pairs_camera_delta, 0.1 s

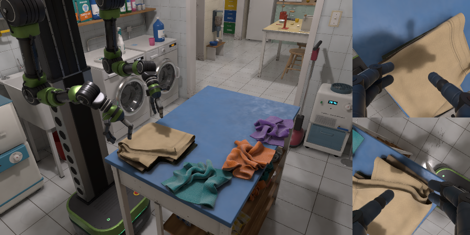R -240 88 1113, 19 88 43, -98 17 10, 55, tips 0 -37 145, 12 35 147, -12 35 147. L -88 -24 1297, 16 91 39, 36 31 -88, 55, tips 0 36 145, 12 -35 147, -12 -36 147. Base. Camera 1638, -3 -86 -51

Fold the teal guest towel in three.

R: position x=+4 y=+3 z=-2 rotation rx=+0.2 ry=-0.1 rz=+0.2 grip=+1 thumb thumb_x=+0 thumb_y=+0 thumb_z=+0 index index_x=+0 index_y=+0 index_z=+0 middle middle_x=+0 middle_y=+0 middle_z=+0 | L: position x=+4 y=+4 z=-1 rotation rx=+0.3 ry=-0.2 rz=+0.3 grip=+1 thumb thumb_x=+0 thumb_y=+1 thumb_z=+0 index index_x=+0 index_y=+0 index_z=+0 middle middle_x=+0 middle_y=+0 middle_z=+0 | base forward=+38 left=-4 turn_left=+0.2
